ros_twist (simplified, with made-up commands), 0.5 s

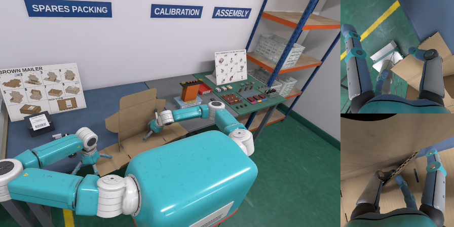R 513 -84 807, 51 15 -85, -66 -56 -49, 0, tips 0 -10 124, 76 0 122, 0 1 120, -76 0 122. L 368 296 820, 1 1 -100, 98 18 1, 66, tips 0 40 123, 93 0 111, 0 -40 123, -96 0 108. Base. Camera -255 329 1663, 64 -45 -63, -48 -87 14

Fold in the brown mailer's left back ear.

right_twist: {linear: {x: 0.000, y: 0.000, z: 0.000}, angular: {x: 0.00, y: 0.00, z: 0.00}}
right_gripper: {position: 0.000}
right_thumb: {thumb_x: 0.000, thumb_y: 0.000, thumb_z: 0.000}
right_index: {index_x: 0.000, index_y: 0.000, index_z: 0.000}
right_middle: {middle_x: 0.000, middle_y: 0.000, middle_z: 0.000}
right_ring: {ring_x: 0.000, ring_y: 0.000, ring_z: 0.000}
left_twist: {linear: {x: 0.123, y: -0.102, z: 0.028}, angular: {x: 0.23, y: 0.03, z: -0.34}}
left_gripper: {position: 0.066}
left_thumb: {thumb_x: 0.000, thumb_y: 0.000, thumb_z: 0.000}
left_index: {index_x: 0.000, index_y: 0.000, index_z: 0.000}
left_middle: {middle_x: 0.000, middle_y: 0.000, middle_z: 0.000}
left_ring: {ring_x: 0.000, ring_y: 0.000, ring_z: 0.000}
cmd_vel: {linear: {x: 0.000, y: 0.000}, angular: {z: 0.000}}
